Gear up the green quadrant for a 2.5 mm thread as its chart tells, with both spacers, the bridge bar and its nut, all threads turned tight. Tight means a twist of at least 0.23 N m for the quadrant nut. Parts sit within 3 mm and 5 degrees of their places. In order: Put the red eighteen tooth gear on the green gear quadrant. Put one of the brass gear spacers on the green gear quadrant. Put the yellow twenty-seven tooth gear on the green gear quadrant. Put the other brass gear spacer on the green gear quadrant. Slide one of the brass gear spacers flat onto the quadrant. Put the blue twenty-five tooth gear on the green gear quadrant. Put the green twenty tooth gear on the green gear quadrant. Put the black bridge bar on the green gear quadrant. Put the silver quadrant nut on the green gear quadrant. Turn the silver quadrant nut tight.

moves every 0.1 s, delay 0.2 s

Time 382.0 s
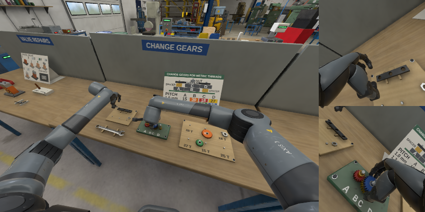C542 R490639361500600500510500599051t517511623i526577625m506579625r487542557e569569304 L424630401500600500493500400024t518482608i526426609m506456575r487460567e401592289 E507542

R501479500i501507500r500498506
R503474498r500499506
R513473493500501500500r500499504
R524476488r500500503
R536489483500502500500e535496489
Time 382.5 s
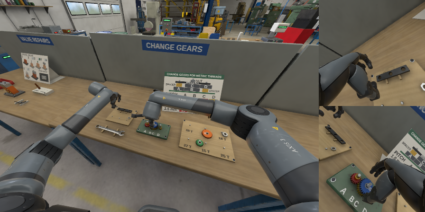C542 R491631361500600500510500599064t516506624i527587625m506587624r487540563e571564304 L424630401500600500493500400024t518482608i526426609m506456575r487460567e401592289 E507542

R544501480500503500500t500501500e541499484
R546507479500503500500e540499481
R545507479499503500500
R545507478499503500500
R545508478499503500500
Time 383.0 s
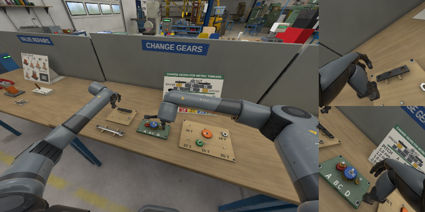C542 R510626351500600501514499599064t516506623i527587625m506587624r487540566e590561298 L424630401500600500493500400024t518482608i526426609m506456575r487460567e401592289 E507542

R546507478499503499500
R545507479500503499500
R546507479500503500500
R545507479500503500500
R542506480499503500500
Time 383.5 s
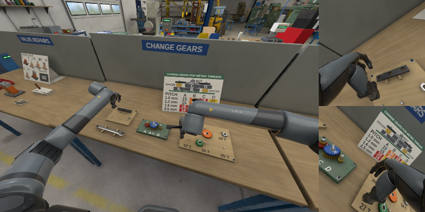C542 R535630340500600501520499598064t516506623i527587625m506587624r487540566e610557282 L424630401500600500493500400024t518482608i526426609m506456575r487460567e401592289 E507542

R538506481499502500500
R532505484500502500500
R526504488
R518503491
R512502495
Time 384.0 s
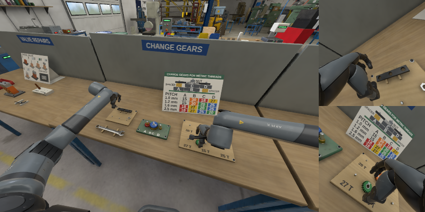C542 R557633329499600501525499597064t516506623i527587625m506587624r487540566e623551262 L424630401500600500493500400024t518482608i526426609m506456575r487460567e401592289 E507542

R507501497
hold
hold
hold
R498504503t500505500i500496500m500495500
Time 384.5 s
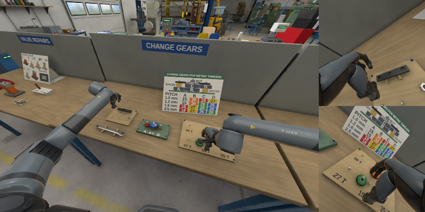C542 R563634326499600501525499597064t516506623i527587625m506587624r487540566e625548256 L424630401500600500493500400024t518482608i526426609m506456575r487460567e401592289 E507542

R496508507499501499500
R494510509t500505500i500496500m500495500
R494511510t500504500i500495500m500496500
R495513508t500502500i500499500m500499500
R496513506t501507500i500497500m500497500r500500499
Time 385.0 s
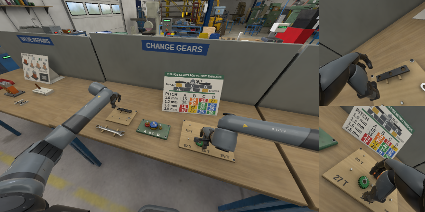C542 R561638329500600500526500597055t517511623i527583625m506582625r487540566e624551260 L424630401500600500493500400024t518482608i526426609m506456575r487460567e401592289 E507542

R498512503t501500500i500499500m500499500r500500501
R499512501t500504500i500496500m500497500r500500499
R500509500t500498500i500499500m500499500r500500501
R500505500m500501500
R500502500m500501500
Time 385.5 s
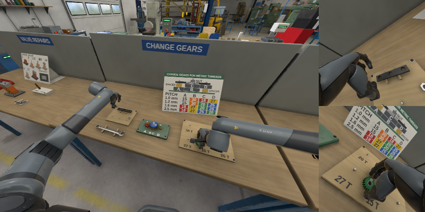C542 R560645331500600499526500597047t517516624i526579625m506579625r487540566e622556264 L424630401500600500493500400024t518482608i526426609m506456575r487460567e401592289 E507542

Rt500499500
Ri500501500
Rt500498500
hold
R499501499
R499500499
R499500499500499500500i500501500
Rt500498501
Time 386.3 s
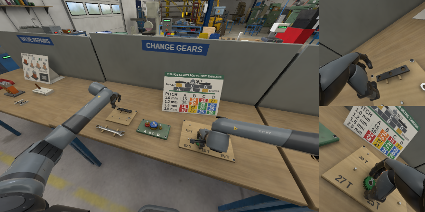C542 R560645331500600500526500597048t517515623i526579625m506579625r487540567e622557265 L424630401500600500493500400024t518482608i526426609m506456575r487460567e401592289 E507542

hold
R500500500
Rt500502500i500497500m500497500
R500500500t500505500i500495500m500495500
R500499500501501500500m500495500
Rt500505500i500495500m500495500
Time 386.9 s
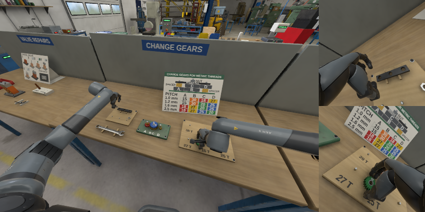C542 R559645331500600499525500597048t517514624i526578625m506578625r487540567e622557265 L424630401500600500493500400024t518482608i526426609m506456575r487460567e401592289 E507542

Rt500501500i500495500m500495500
Ri499495500m500495500
R500500500t500506499i500498500m500499500r500500499
Rt501512498i500498499m500498499r500500497
Rt501517497i500496499m500496498
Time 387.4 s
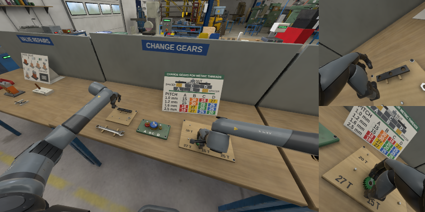C542 R559645331500600500526500597039t517516624i526572625m506572625r487540567e622557264 L424630401500600500493500400024t518482608i526426609m506456575r487460567e401592289 E507542

Rt501514498i500494499r500500497
Rt501514498i499491499m500493498r500500497
Rr500500497
Rr500500497
hold
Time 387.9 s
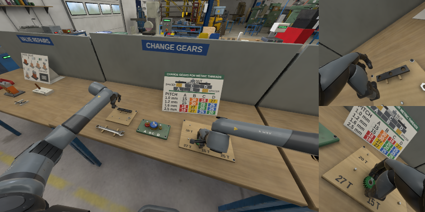C542 R559645331500600500526500597036t517520624i526574625m506572624r487540562e622557264 L424630401500600500493500400024t518482608i526426609m506456575r487460567e401592289 E507542

R500497500r500500497
R500492500
R500484500
R499477500500499500500r500501499
R495468502
